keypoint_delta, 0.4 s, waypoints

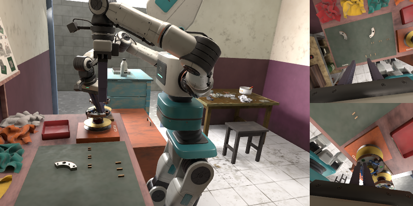R -240 371 1070, 20 90 39, -89 1 45, 10. L -147 191 685, 0 100 0, -19 0 98, 44. Base. Camera 1368, 2 29 96, 100 -7 0

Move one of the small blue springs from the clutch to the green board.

R511476489487503501504503491 L500500500 B500500500
